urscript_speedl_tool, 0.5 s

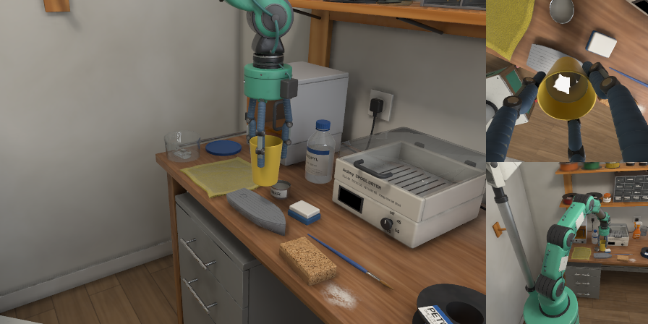R 55 366 864, 1 100 0, 98 -1 22, 69. Camera 526, 0 41 91, 100 -1 0

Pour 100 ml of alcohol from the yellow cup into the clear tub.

speedl(in_tool([0.254, -0.062, 0.000, 0.01, 0.00, -0.28]), a=5)
rq_move(126)
